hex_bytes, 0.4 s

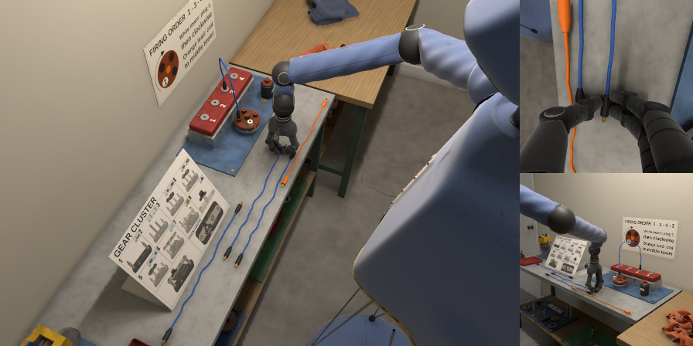R 78 1345 1115, 1 100 0, -91 1 41, 11, tips 0 -18 177, 15 14 178, -15 15 178. Base. Camera 2148, -1 80 60, 100 1 0

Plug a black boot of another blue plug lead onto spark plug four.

7FE804804800800800FFF8008A07B780079A7D18007917D0800800800
